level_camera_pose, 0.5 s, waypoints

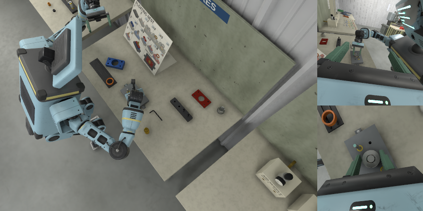R -218 1339 608, -21 84 50, 93 1 38, 51. L -381 1042 894, 30 9 -95, -95 -3 -30, 110. Base. Camera 1390, -4 93 36, 100 4 0
R446835402479584550593501538051 L405760474530509405405497470110 B500500500

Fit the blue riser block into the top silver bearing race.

R452825398485583553596500527058 L407777470551530419416498446099
